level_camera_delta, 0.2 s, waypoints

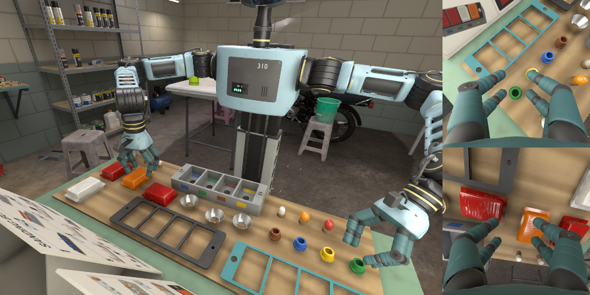R -241 378 557, 0 100 0, -98 0 22, 53, tips 19 -35 131, 19 34 131, -19 34 131, -19 -34 131. L 313 382 287, -59 79 -18, -29 0 96, 32, tips 19 24 131, 19 -24 131, -19 -24 131, -19 24 131. Base. Camera 464, 2 47 89, 100 -4 0

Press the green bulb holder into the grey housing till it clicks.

R500500500500500500501t500501500i500500500m500500500r500500500 L500527498500500500501t500500500i500500500m500500500r500501500
